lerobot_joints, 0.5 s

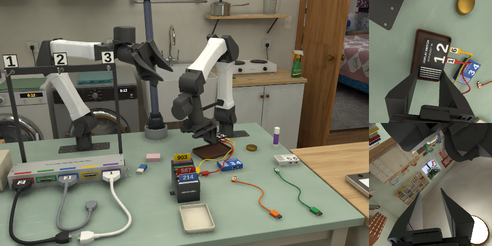R joints 61 -28 120 2 116 30, 291 2 338, 82 57 -5, -48 74 47, 46. L joints 47 4 117 69 97 -22, 224 181 65, -2 20 -98, 93 36 6, 49. Camera 1367 -162 586, -91 19 -36, 21 98 0
{"right_j1.pos": 61.0, "right_j2.pos": -28.0, "right_j3.pos": 119.8, "right_j4.pos": 1.6, "right_j5.pos": 116.2, "right_j6.pos": 29.5, "right_grip.pos": 62, "left_j1.pos": 46.7, "left_j2.pos": 3.6, "left_j3.pos": 116.9, "left_j4.pos": 68.8, "left_j5.pos": 97.1, "left_j6.pos": -21.5, "left_grip.pos": 66}

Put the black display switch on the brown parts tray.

{"right_j1.pos": 60.7, "right_j2.pos": -28.1, "right_j3.pos": 119.0, "right_j4.pos": 1.5, "right_j5.pos": 116.2, "right_j6.pos": 28.9, "right_grip.pos": 62, "left_j1.pos": 49.2, "left_j2.pos": 4.7, "left_j3.pos": 121.2, "left_j4.pos": 64.6, "left_j5.pos": 97.2, "left_j6.pos": -19.7, "left_grip.pos": 52}
